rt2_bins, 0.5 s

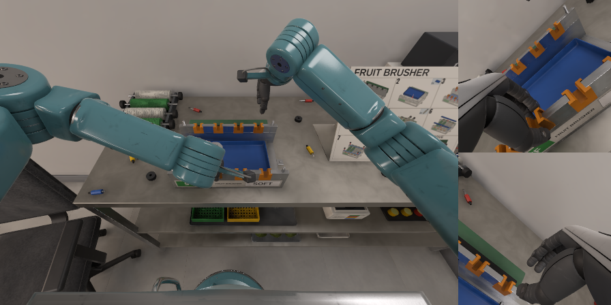R 584 -100 1034, 0 0 -100, 100 -3 0, 30, tips 15 24 124, 21 69 126, 4 70 125. L 409 36 934, -1 0 -100, -100 -4 1, 16, tips 15 -30 124, 21 -60 125, 4 -61 125. Base. Head 0 52. Camera 143 0 1359, 62 0 -78, 0 -100 0

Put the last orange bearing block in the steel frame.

0 128 128 128 128 128 128 174 128 128 128 128 128 128 128 128 128 128 128 120 128 128 128 252 128 128 128 128 128 128 128 128 128 128 128 128 128 128
